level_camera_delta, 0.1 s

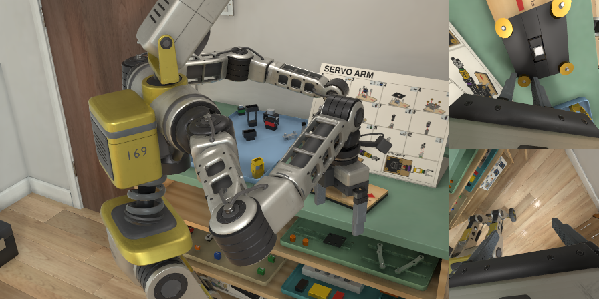R 182 627 912, 0 100 0, 44 0 -90, 110. L 267 805 1445, 0 100 0, -96 0 -27, 32. Base. Camera 876, -3 46 89, 100 6 0

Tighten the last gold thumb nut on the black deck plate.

L500500500500449499500 B500500500
